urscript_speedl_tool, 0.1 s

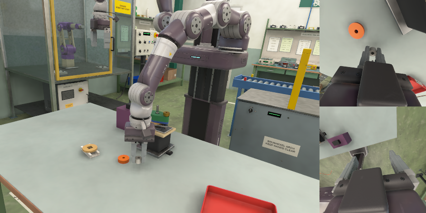R -295 68 1122, -1 100 1, -77 -1 64, 94. L -44 399 636, 0 100 0, 100 0 10, 21. Base. Camera 438, 2 31 95, 100 -7 0

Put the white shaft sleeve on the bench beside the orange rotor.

speedl(in_tool([0.000, 0.000, 0.000, 0.00, 0.00, 0.00]), a=5) # right
rq_move(0) # right
speedl(in_tool([-0.002, -0.001, 0.060, -0.01, -0.04, 0.07]), a=5) # left
rq_move(211) # left
set_base([0.000, 0.000, 0.00])
